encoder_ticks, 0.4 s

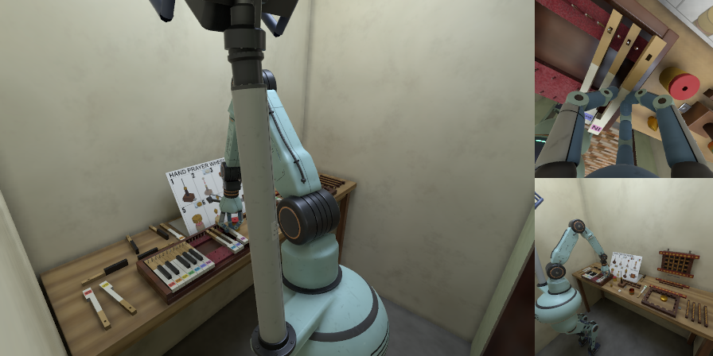R joints 14 27 122 13 23 63, 392 -92 68, 4 5 -100, 1 -100 -5, 7, tips 0 -17 146, 5 7 143, -5 7 143. Torso joints 283. Base. Camera -316 488 649, 61 -70 -37, -75 -66 1
2213,2352,3434,2197,2309,2770,7,0,-17,146,5,7,143,-5,7,143,283,0,0,2048

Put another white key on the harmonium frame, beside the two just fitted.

2210,2369,3433,2205,2294,2763,14,0,8,131,-16,-10,124,16,-10,124,283,0,0,2048
